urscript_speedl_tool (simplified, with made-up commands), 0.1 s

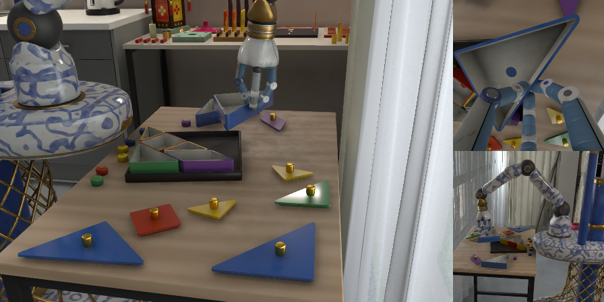R 49 299 957, -12 99 8, 82 14 -55, 5, tips 0 -8 147, 10 7 146, -10 7 146. Base. Camera 409, -1 40 92, 100 3 0

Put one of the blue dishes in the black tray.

speedl(in_tool([-0.071, -0.017, -0.001, 0.02, -0.02, -0.73]), a=5)
rq_move(255)
set_thumb([0.000, 0.000, 0.000])
set_index([0.000, 0.000, 0.000])
set_middle([0.000, 0.000, 0.000])
set_base([0.000, 0.000, 0.00])
